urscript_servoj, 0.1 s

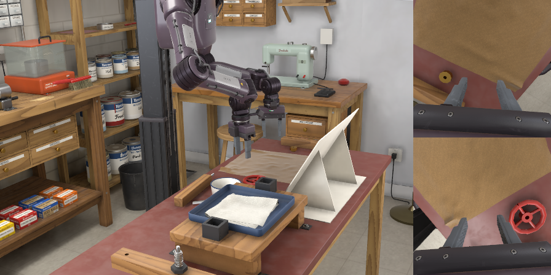R joints 23 44 -73 104 -57 -51 77, 277 -140 810, 3 1 -100, 74 -67 2, 53. L joints -14 8 -16 97 -21 -79 -42, 352 130 808, 2 -2 -100, -99 -16 -2, 53. Torso joints 884. Base. Camera 645 -2004 1476, -25 92 -30, 97 25 -4
servoj([0.3940, 0.7593, -1.2665, 1.8094, -0.9947, -0.8884, 1.3514]) # right
rq_move(131) # right
servoj([-0.2377, 0.1310, -0.2753, 1.6900, -0.3689, -1.3831, -0.7417]) # left
rq_move(132) # left
set_torso([0.884])
set_base([0.000, 0.000, 0.0000])

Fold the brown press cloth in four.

servoj([0.4930, 0.7466, -1.2974, 1.7742, -1.0800, -0.8184, 1.1601]) # right
rq_move(124) # right
servoj([-0.1441, 0.0976, -0.2593, 1.6280, -0.5081, -1.4386, -0.8858]) # left
rq_move(125) # left
set_base([0.000, 0.000, 0.0001])
